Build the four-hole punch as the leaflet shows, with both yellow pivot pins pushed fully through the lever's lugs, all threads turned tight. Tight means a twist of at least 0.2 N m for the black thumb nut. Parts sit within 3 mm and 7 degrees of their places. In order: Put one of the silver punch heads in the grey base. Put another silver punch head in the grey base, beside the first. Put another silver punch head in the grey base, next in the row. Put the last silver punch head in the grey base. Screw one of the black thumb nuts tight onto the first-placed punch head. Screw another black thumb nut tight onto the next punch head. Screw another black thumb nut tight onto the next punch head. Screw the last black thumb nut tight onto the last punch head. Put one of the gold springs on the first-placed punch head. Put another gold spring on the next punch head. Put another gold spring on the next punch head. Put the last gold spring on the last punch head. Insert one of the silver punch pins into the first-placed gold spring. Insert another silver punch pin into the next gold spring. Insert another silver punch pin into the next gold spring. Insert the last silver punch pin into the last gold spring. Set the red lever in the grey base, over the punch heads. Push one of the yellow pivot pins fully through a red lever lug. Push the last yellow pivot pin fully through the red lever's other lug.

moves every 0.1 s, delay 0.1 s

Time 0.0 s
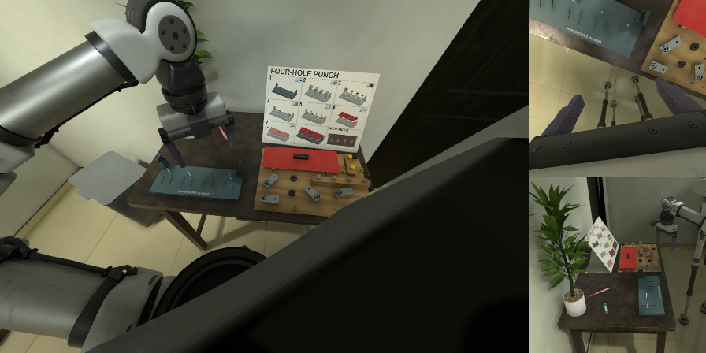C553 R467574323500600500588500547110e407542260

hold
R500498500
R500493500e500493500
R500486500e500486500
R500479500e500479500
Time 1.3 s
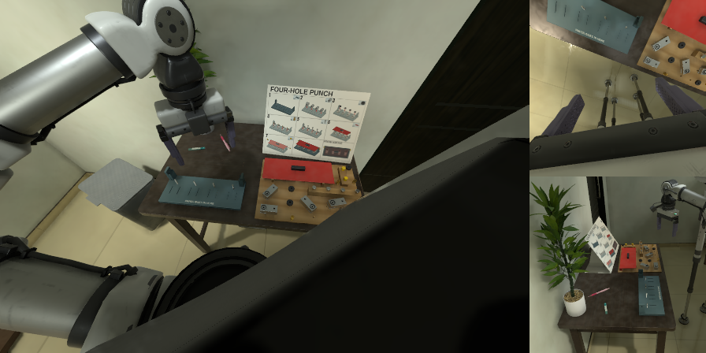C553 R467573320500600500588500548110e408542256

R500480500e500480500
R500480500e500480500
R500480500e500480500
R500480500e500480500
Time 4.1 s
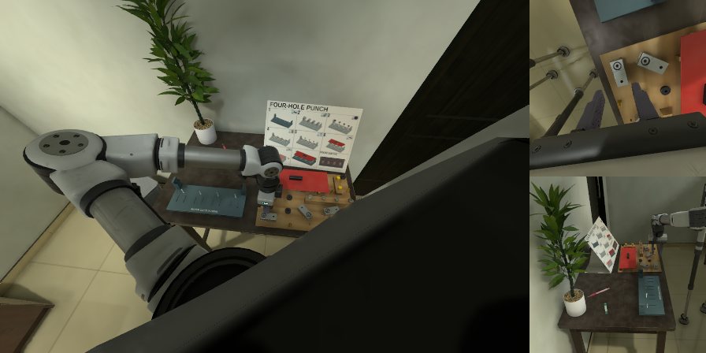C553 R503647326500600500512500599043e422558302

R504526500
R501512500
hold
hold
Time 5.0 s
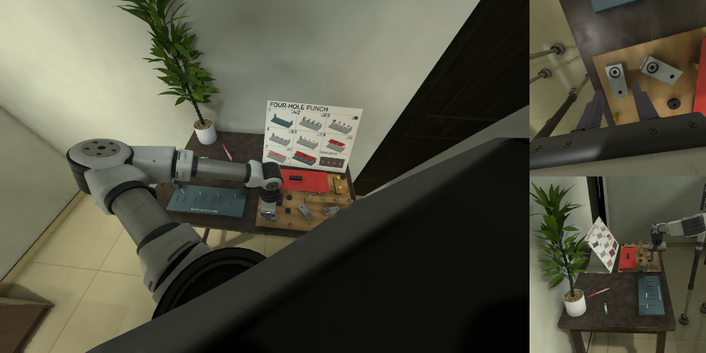C553 R503666327500600500510500599043e423570305

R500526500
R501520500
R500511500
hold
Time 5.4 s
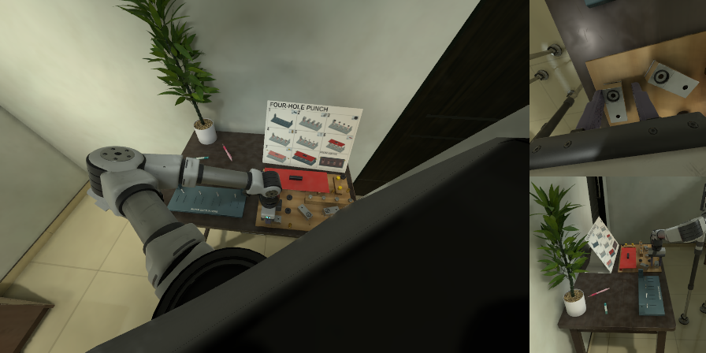C553 R504669327500600501510499599043e424571307

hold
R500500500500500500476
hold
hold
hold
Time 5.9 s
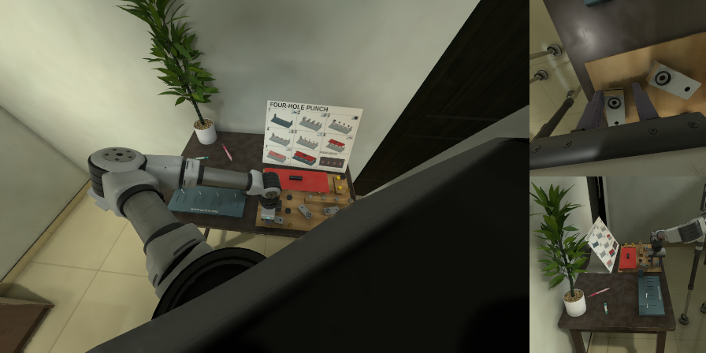C553 R504669327500600501510499599031e424571307

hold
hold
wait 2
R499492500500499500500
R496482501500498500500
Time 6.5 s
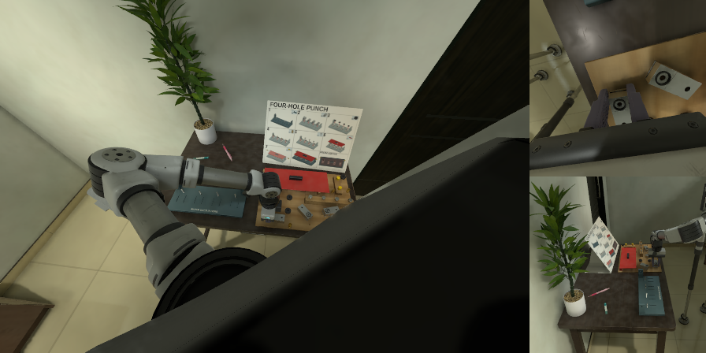C553 R503667327500600500509500600028e424571307

R486470504500494500500
R475463506500489500500
R465467509500484500500
R460477510500481500500
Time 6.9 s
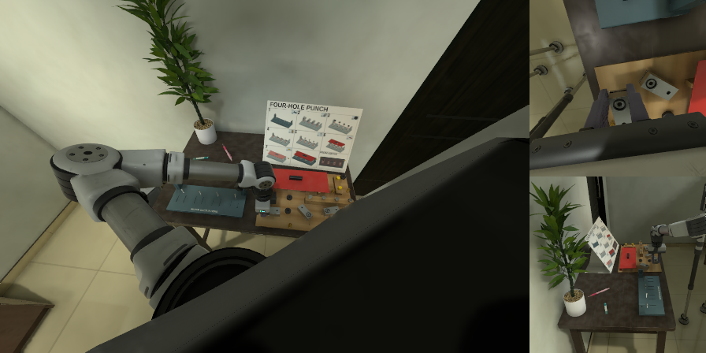C553 R492654330500600501493499600028e418561297

R458487511500480500500
R458492511500480500500
R458496511500480500500e485499469
R457499511500479500500
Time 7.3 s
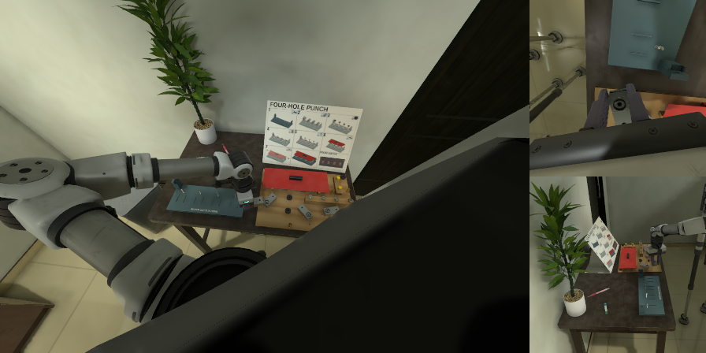C553 R475651334500600501465499594028e411557283

R457500511500480500500
R457500510500480500500
R458499511500480500500
R457500511500480500500
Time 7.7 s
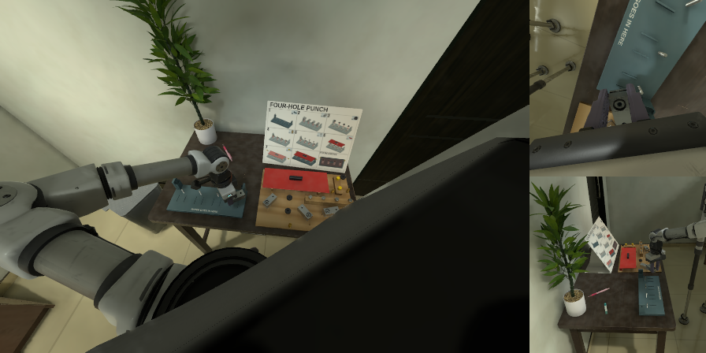C553 R458651338500600500440500580028e407558273

R457500511500480500500
R457500511500480500500
R458500511500480500500
R458500511500480500500
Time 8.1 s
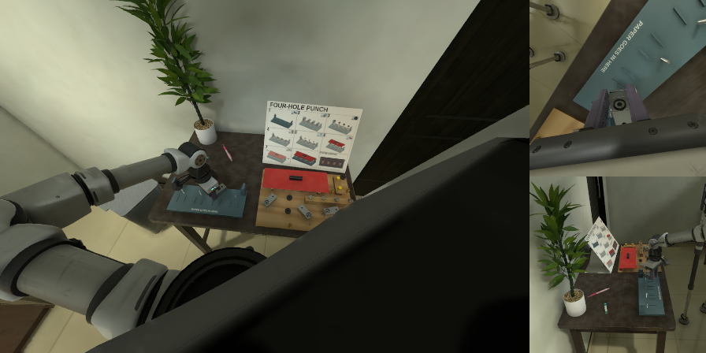C553 R440652343500600500420500559028e405558267

R457500511500480500500
R457500511500480500500
R457501511500480500500
R457502510500480501500
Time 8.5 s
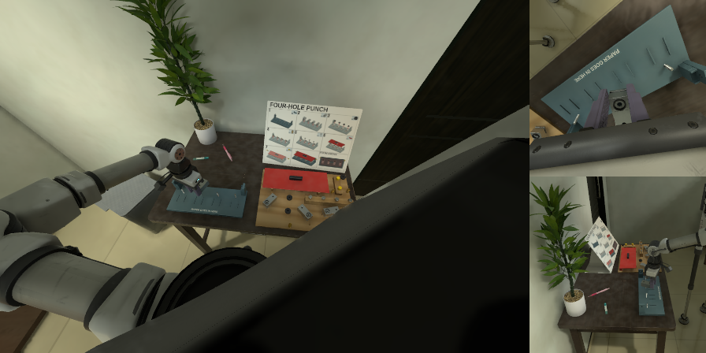C553 R422652347501600500406501534028e404560264

R458503510500481501500
R462504510500482500500
R471506508500486500500
R481506505500491500500
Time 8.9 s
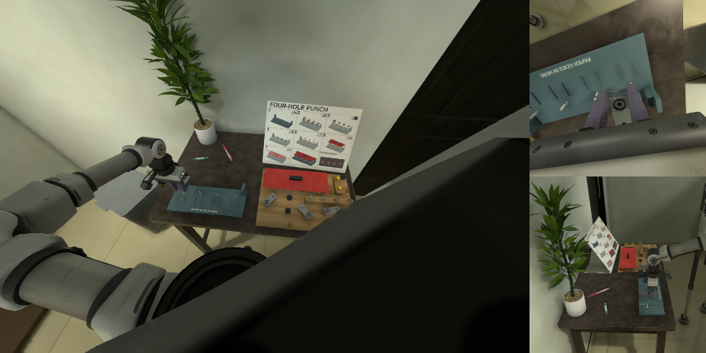C553 R408654350501600500401501512028e404563265

R491504502501496501500
R497501501
hold
hold
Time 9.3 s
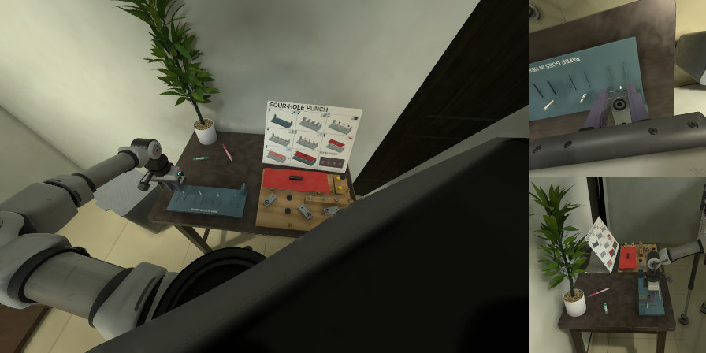C553 R407654351500600501400500510028e404564266

R500501496500499500500
R499502492
R498503487500498500500
R497504485501498501500
R498504486501498501500
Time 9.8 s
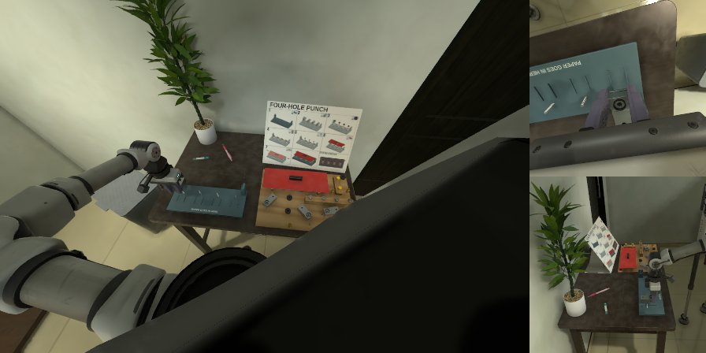C553 R406656346499600501400499508028e403563262

R498503489
R499501494
R500500497
hold
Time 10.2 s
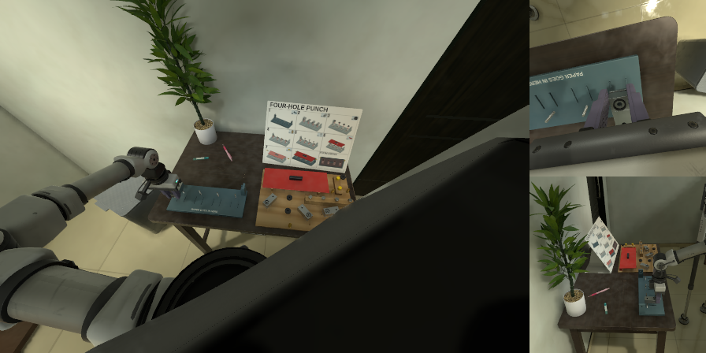C553 R406657343499600501400499507028e403563259

R500500500
hold
R500502500
R501504500
R501505500
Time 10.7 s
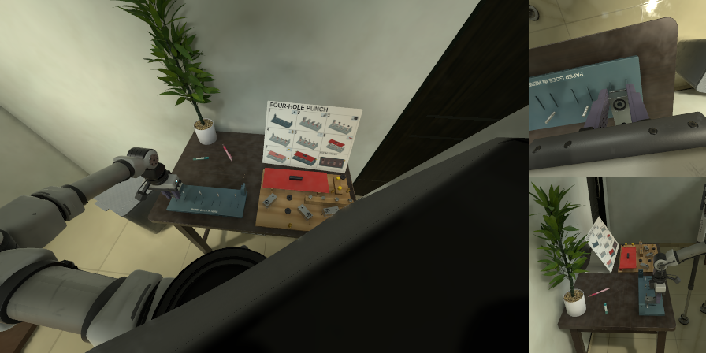C553 R406658343499600501400499507028e403563259

R500506500
R500506500
R500506500
R500505500
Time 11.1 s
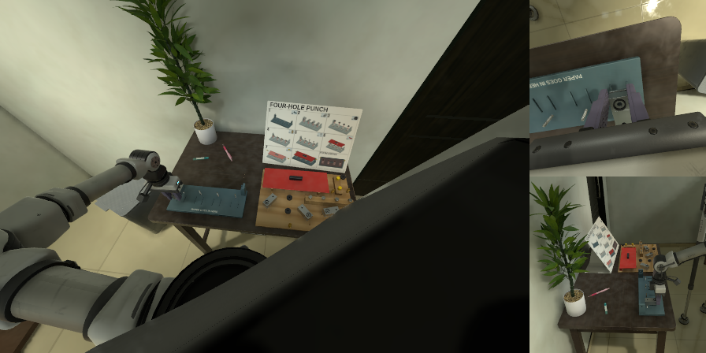C553 R406660343499600501400499507028e403565260

R500505500
R500505500
R500506500
R500506500
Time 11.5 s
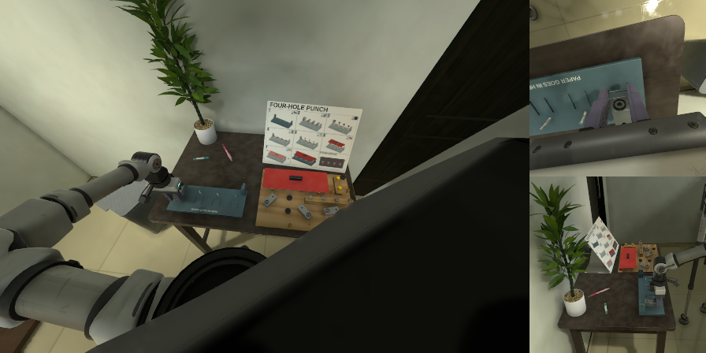C553 R406662343499600501400499507028e403566260

R500505500
R500505500
R500506500
R500506500
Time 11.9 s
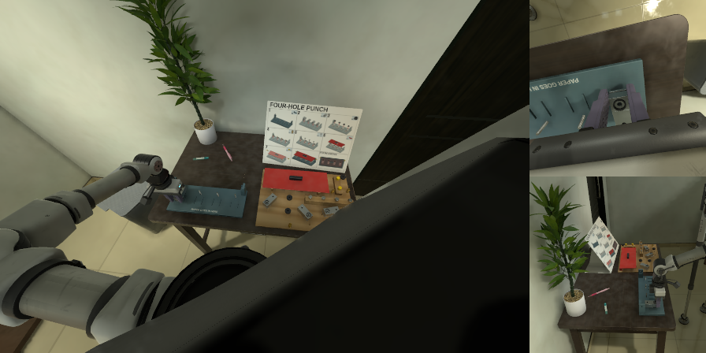C553 R406665343499600501400499507028e403568260

R500505500
R500504500
R500504500
hold
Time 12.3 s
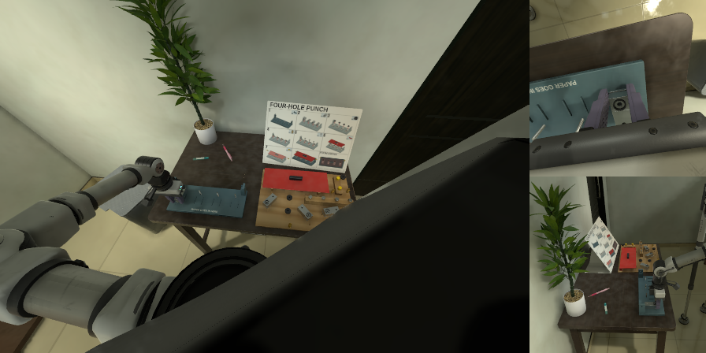C553 R406667343499600501400499507028e403569261

hold
R500500500
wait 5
R500500500500500500510
R500500500500499499508
hold
R500500500500500500500
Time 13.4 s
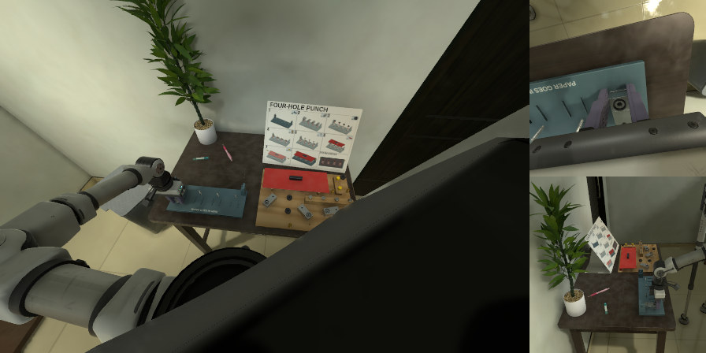C553 R406667343500600501400500506033e403569261

hold
hold
R500497500
R501490500
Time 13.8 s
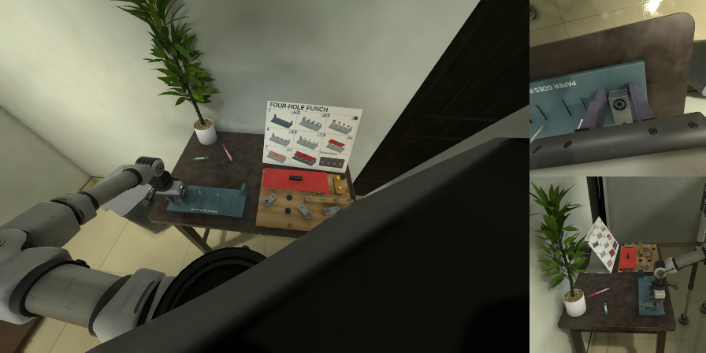C553 R406667343499600501400499506036e403569261

R507481500500501500500
R519472501500504500500
R533469501500507500500
R545474501499509500500
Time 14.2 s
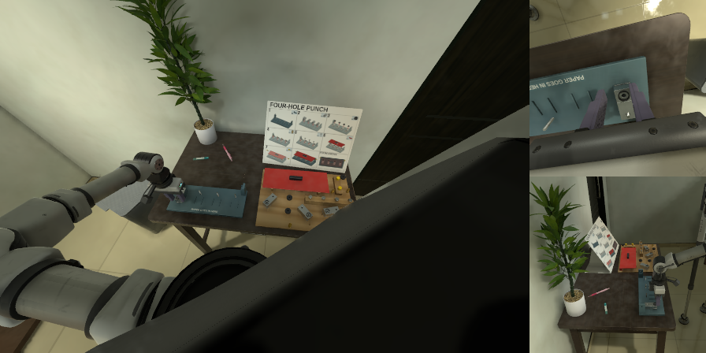C553 R411658343499600501400499510036e403562260

R552483501499510500503
R556492502500511500500
R556496501500511499500
R557498502500511499500
